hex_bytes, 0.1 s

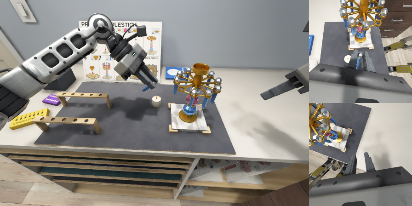R 316 220 267, -20 90 38, 88 0 47, 24. L -5 248 356, 67 73 -14, -30 10 -95, 18. Base. Head 3 44. Camera 411, 0 69 72, 100 0 0

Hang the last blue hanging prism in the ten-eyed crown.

800800800800800800C8C92586A7C486997D7A6EB2800800800800800
